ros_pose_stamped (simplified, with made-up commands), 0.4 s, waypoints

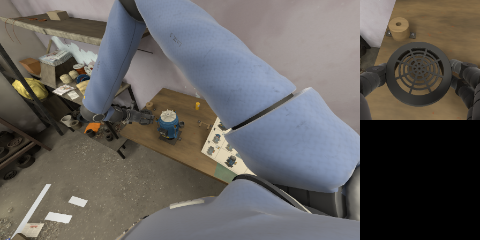R 749 10 87, 50 -46 -73, -69 -73 -1, 99, tips 0 -63 176, 15 59 178, -15 59 178. Base. Head -20 49. Camera 131 -27 708, 61 -22 -76, -34 -94 0
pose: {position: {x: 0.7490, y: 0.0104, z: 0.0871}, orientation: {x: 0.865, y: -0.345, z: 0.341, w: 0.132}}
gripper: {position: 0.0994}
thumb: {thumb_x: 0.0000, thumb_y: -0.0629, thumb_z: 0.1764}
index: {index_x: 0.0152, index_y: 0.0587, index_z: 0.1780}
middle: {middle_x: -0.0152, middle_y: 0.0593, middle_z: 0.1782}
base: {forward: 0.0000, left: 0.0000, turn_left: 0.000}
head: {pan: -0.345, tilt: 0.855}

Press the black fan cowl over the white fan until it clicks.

pose: {position: {x: 0.7431, y: 0.0058, z: 0.2265}, orientation: {x: 0.865, y: -0.345, z: 0.340, w: 0.133}}
gripper: {position: 0.0845}
thumb: {thumb_x: 0.0000, thumb_y: -0.0302, thumb_z: 0.1736}
index: {index_x: 0.0152, index_y: 0.0321, index_z: 0.1759}
middle: {middle_x: -0.0152, middle_y: 0.0340, middle_z: 0.1761}
head: {pan: -0.343, tilt: 0.853}
